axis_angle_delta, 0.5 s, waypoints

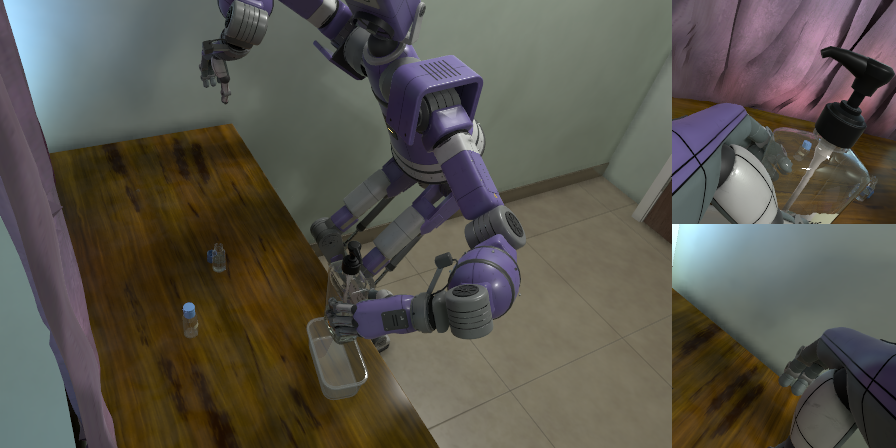R 488 -74 302, 0 0 -100, 14 -99 0, 63, tips 15 8 124, 21 86 126, 4 86 126, -13 86 122. L 441 498 193, 7 -82 -57, -100 -9 0, 45, tips 15 -14 125, 21 -73 126, 4 -74 125, -12 -75 121. Camera 836 1012 958, -41 -61 -67, -88 46 12

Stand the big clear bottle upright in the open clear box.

right position: 0.0 0.0 0.0; gripper: 6.2; thumb: 0.0 0.0 0.0; index: 0.0 0.1 0.0; middle: 0.0 0.0 0.0; ring: 0.0 0.0 0.0
left position: 1.0 0.3 -4.1; rotation: 0.00 0.00 -1.00 3.3; gripper: 3.0; thumb: 0.1 -2.7 -0.5; index: -0.1 1.4 -0.3; middle: 0.1 0.9 -0.3; ring: 0.0 0.3 0.0
